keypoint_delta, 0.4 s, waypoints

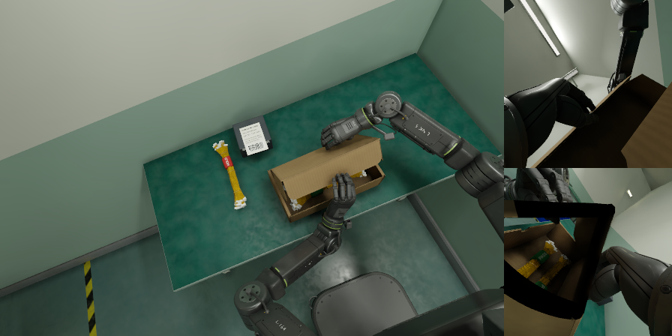R 130 861 429, -35 94 3, -86 -31 -40, 20, tips 11 23 104, 16 55 105, 3 56 105, -10 56 102, -23 58 92. L 148 836 310, 1 -17 99, -43 89 16, 4, tips 13 -30 106, 18 -46 105, 3 -47 104, -11 -44 102, -23 -43 92. Base. Camera 1002, -13 91 39, 99 14 0

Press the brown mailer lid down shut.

R500504499504501500497498497t504500501i502500500m500501500r500500500l500501500 L505500507487504500484512504t500488496i499507497m501500500r500501499l500500500 B500500500
